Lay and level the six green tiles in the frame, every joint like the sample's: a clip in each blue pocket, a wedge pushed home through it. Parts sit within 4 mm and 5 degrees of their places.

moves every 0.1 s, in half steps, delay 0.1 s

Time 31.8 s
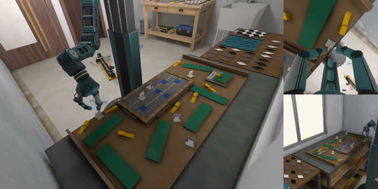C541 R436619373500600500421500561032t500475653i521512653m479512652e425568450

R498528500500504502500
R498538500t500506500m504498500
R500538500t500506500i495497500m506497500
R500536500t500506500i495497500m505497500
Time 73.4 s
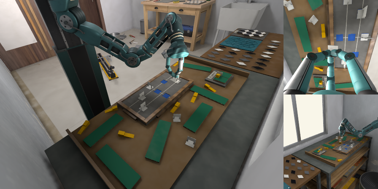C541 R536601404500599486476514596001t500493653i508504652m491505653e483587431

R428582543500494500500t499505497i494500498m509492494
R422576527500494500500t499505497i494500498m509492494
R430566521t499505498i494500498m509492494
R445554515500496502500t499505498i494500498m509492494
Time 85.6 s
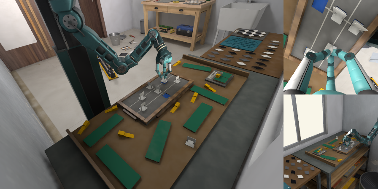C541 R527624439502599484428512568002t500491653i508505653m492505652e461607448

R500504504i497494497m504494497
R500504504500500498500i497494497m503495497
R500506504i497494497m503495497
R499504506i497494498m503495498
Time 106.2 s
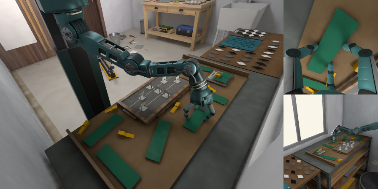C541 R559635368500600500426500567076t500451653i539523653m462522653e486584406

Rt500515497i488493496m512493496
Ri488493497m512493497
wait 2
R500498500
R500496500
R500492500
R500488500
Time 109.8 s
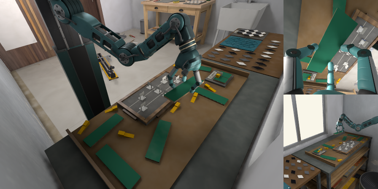C541 R539594374495600506437492577068t500452652i534520652m466520652e480572408

hold
hold
hold
hold
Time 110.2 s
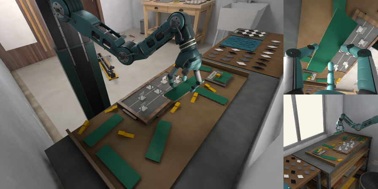C541 R539594374495600506437492577068t500452652i534520652m466520652e480570408

R475508512
R450524527
R421544541502500500500
R404552549
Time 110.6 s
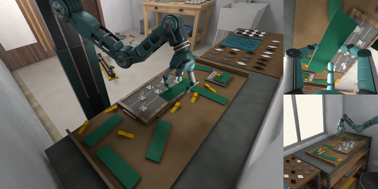C541 R533597378495600506437492577068t500452652i534520652m466520652e477575409

R391560556
R387562559500500502500
R389562556
R398556552
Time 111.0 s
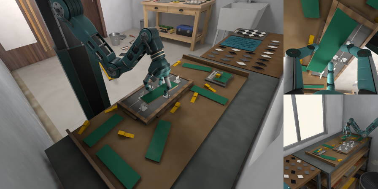C541 R511610389495600506437492577068t500453652i534520652m466520652e460593417

R417544542
R440532530
R469516515
R490506505
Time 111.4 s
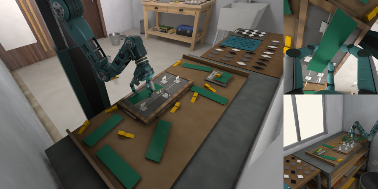C541 R495618397495600507437492577068t500453652i534520652m466520652e444604425

hold
hold
hold
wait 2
R500506500502500502500
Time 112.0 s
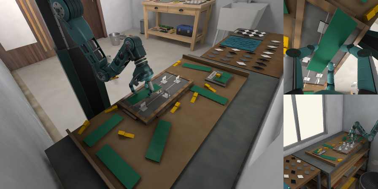C541 R495619397495600507437491577068t500452652i534520652m466520652e442604426

R502514498
R502520498502498502500
R500520500500496500500
R500516504500494500500
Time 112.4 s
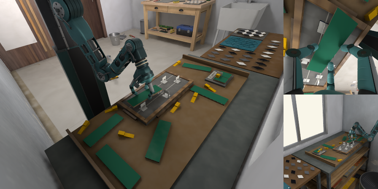C541 R495621397493599508437489577068t500452652i534520652m466520652e442604426

R501514506500492500500
R503512506500490500500
R500514504500488500500
R500512504500490498500
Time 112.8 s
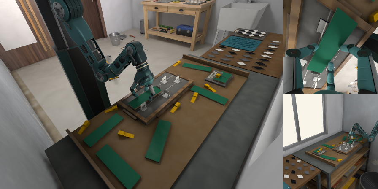C541 R495625398493599508433489573068t500452652i534520652m466520652e440605427

R498514504500492498500
R500516502
R500518500500498500500
R500512500
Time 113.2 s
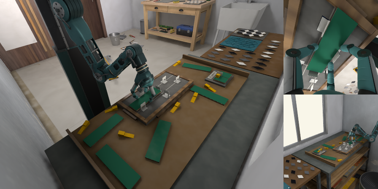C541 R495628398493599507429490569068t500452652i534520652m466520652e437606428

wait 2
Ri493496498m507496498
R500498500t500509499i497498499m503498499
R500496500t500501500i505503501m494503501
R500494500t500495500i511506501m489507501
R500490500t500494500i512507501m487507501
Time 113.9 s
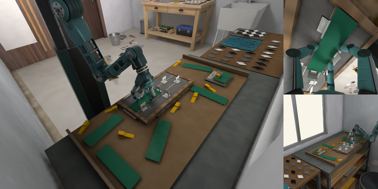C541 R496630398493599508428489569069t500452653i535520652m465520652e437606428

R498484500498502500500m492505500
R497464494498510500500t500498500
R494448482498522500500i501501500
R485450445496538502500
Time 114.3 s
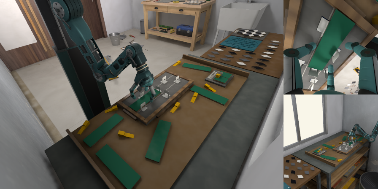C541 R495626398493600507430490571090t500446653i546527653m454527653e438606428

R471466406494552503500
R463484379494562503500
R460494367494564501500
R459500363492566501500
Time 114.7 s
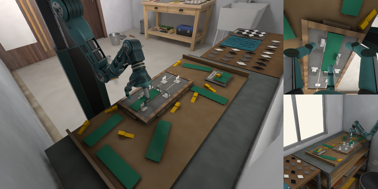C541 R490618381494600506458492590091t500446653i546527653m453527653e444603420

R459500363492566501500
R459500365492566501500
R459500365494566499500
R459502363494566499500
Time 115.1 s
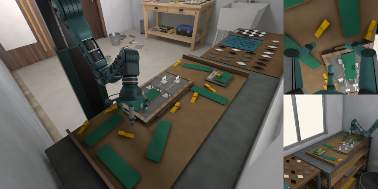C541 R482618354497600504503496600091t500446653i546527653m453527653e446597407

R459502363494566499500
R462500371494562499500
R465502385494556499500
R474508412494544501500
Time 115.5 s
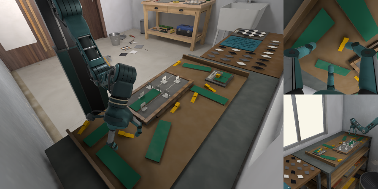C541 R474618326499600503548498588091t500446653i546527653m453527653e448587390

R483516441496530500500
R493512472
R499504492498504500500
hold
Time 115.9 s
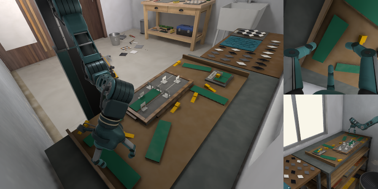C541 R470620313500600501567499574091t500446653i546527653m453527653e449578380

hold
hold
hold
hold
R502520500
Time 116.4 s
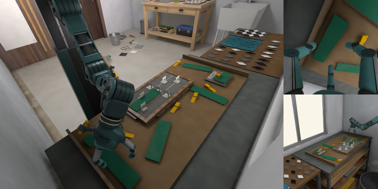C541 R470620313500600500567500574091t500446653i546527653m453527653e449578381

R502538500500500498500
R502556500
R500560500
R500554500
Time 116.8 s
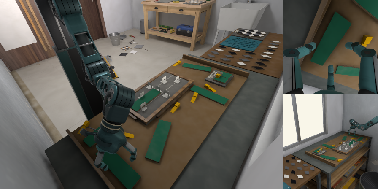C541 R470625313500600500567500574091t500446653i546527653m453527653e448579382

R500540500
R500522500
R500508500
hold
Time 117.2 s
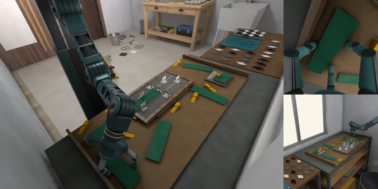C541 R470635313500600500567500574091t500446653i546527653m453527653e448580382

Rm501500500
Rt500503500i498499500m502499500
Rt500508500i493496500m507496500
Rt500512500i490494500m510494500
Rt500499500i490494500m510494500
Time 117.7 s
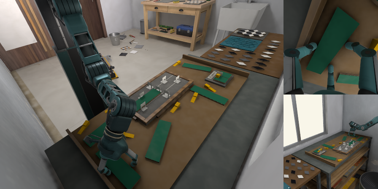C541 R470635313500600500567499574088t500449653i546527653m455526653e448580382

Rt500497500i490494500m506496500
Ri490494500m499500500
Rt500505499i498499499m503498499
Rt500510499i494496498m508496498
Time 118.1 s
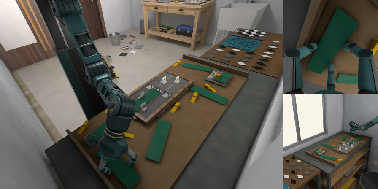C541 R470635313500600500567499574078t500449653i540523653m461523653e448580382

Rt500514498i489493497m513492497
Ri487493497
Rt500514498i487492497m513493497
hold
hold
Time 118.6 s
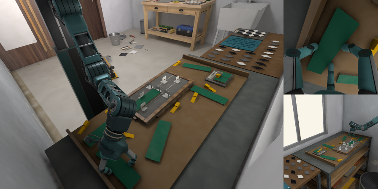C541 R470636313500600500567500574071t500451653i536521652m464521652e448580382

R500498500
R500494500
R500492500
R500488500
R500486500
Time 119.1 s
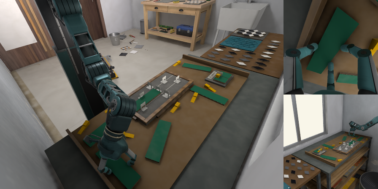C541 R470635313500600500567500574069t500451653i534520651m465520652e448580382

R500482500
R502462500500494500500
R505442508500486502500
R515430533500474502500
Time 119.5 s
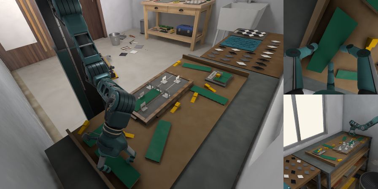C541 R470631313500600500566499575066t500451653i533519651m467519651e448580382

R530430562500466502500
R546454590502460502500
R556482611502456502500
R561498621504456502500
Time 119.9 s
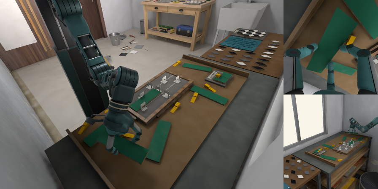C541 R477618326499600501544500590066t500451653i533519651m467519651e449585389

R561500621504456502500
R561500621504456502500
R562502623502456500500
R561500621502456500500
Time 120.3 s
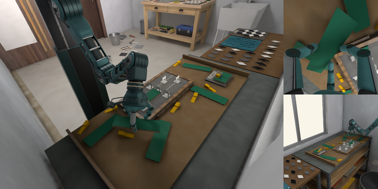C541 R490618351497600502514498599066t500451653i533519651m467519651e451593404

R561500621504456500500
R563498619504456502500
R563500619504456500500
R561500621504456500500
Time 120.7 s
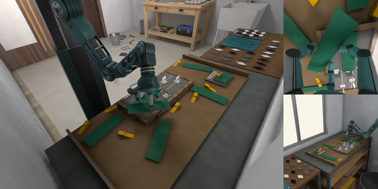C541 R502618376496600502482497598066t500451653i533519651m467519651e453597416

R559500621506458499500
R561498621506456499500
R563498619504456500500
R563498621504456500500
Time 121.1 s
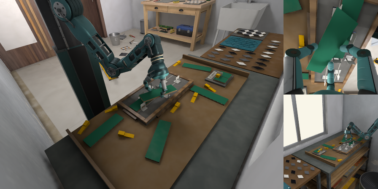C541 R515618401495600504453494588066t500451653i533519651m467519651e456598426

R561500619504458500500
R557498613506460499500
R552498602506464497500
R542498581504470498500
